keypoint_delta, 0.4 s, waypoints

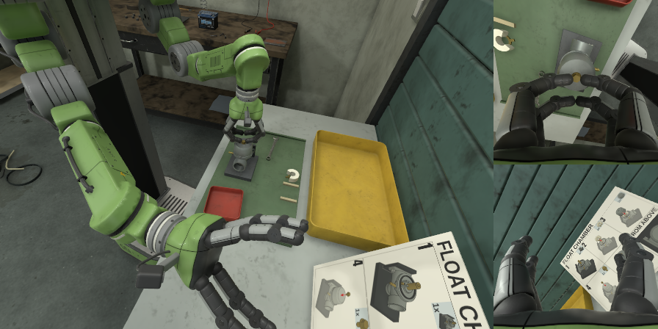R 57 298 86, 89 -11 -44, -18 80 -57, 126, tips 18 -74 147, 18 74 147, -18 74 147, -18 -74 147. L 22 473 557, 0 100 0, -100 0 -2, 9, tips 18 13 130, 18 -11 130, -18 -8 129, -18 8 129. Base. Camera 591, 5 72 69, 100 -7 0

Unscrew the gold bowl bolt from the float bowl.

R500500500t500500500i500500500m500500500r500500500 L514501494501499529496499474t500503500i500494500m500492501r500508501 B500500500
